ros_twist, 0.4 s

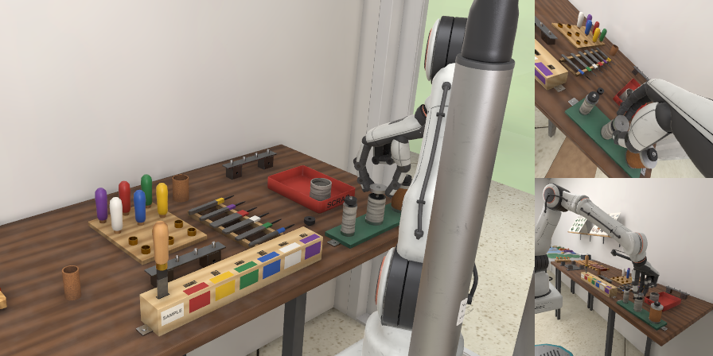R 467 -416 908, 4 1 -100, 97 24 4, 34, tips 22 37 177, 34 92 178, 9 93 178, -14 58 86, -30 57 78. Base. Camera -352 689 1512, 68 -62 -40, -66 -75 4

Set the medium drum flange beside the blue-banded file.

twist: {linear: {x: 0.047, y: 0.060, z: 0.063}, angular: {x: 0.00, y: 0.00, z: 0.00}}
gripper: {position: 0.019}
thumb: {thumb_x: -0.002, thumb_y: 0.007, thumb_z: -0.003}
index: {index_x: -0.001, index_y: -0.006, index_z: -0.002}
middle: {middle_x: 0.000, middle_y: -0.002, middle_z: -0.003}
ring: {ring_x: 0.001, ring_y: 0.002, ring_z: -0.009}
little: {little_x: -0.003, little_y: 0.005, little_z: -0.013}
cmd_vel: {linear: {x: 0.000, y: 0.000}, angular: {z: 0.000}}
